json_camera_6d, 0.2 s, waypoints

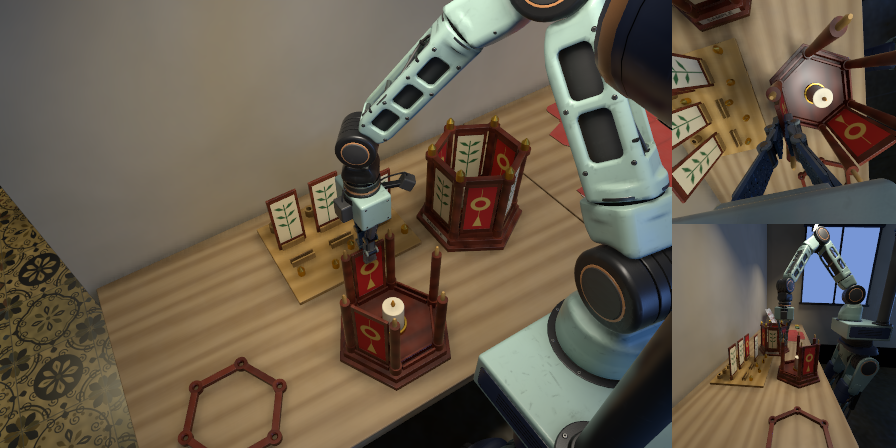R 61 54 1009, 9 66 75, 47 63 -62, 5. Base. Camera 984, -10 -66 -75
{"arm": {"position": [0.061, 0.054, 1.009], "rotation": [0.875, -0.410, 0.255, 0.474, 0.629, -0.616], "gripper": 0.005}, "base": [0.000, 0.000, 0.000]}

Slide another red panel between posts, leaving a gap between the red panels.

{"arm": {"position": [0.061, 0.054, 1.009], "rotation": [0.875, -0.410, 0.255, 0.474, 0.628, -0.616], "gripper": 0.020}, "base": [0.000, 0.000, 0.000]}
